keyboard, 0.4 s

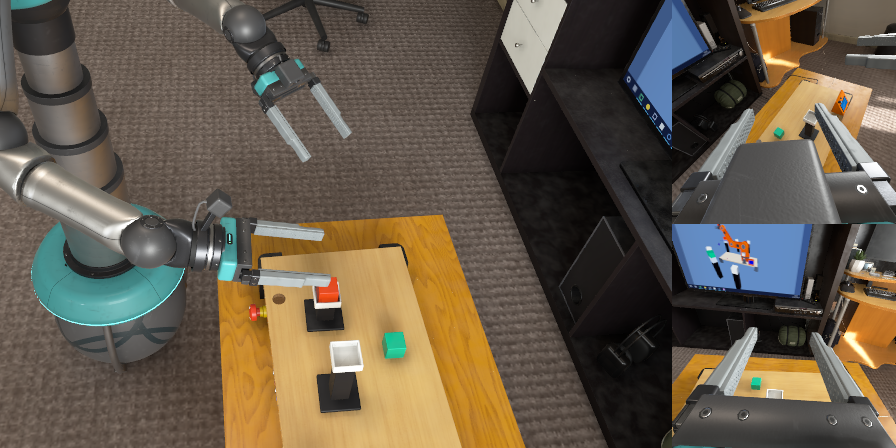R 39 694 536, 97 21 12, 13 -1 -99, 70. L 44 679 761, 62 46 -64, -72 0 -69, 80. Camera 1227, 7 76 65, 100 -9 0

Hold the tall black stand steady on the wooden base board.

R> f43 L> f43
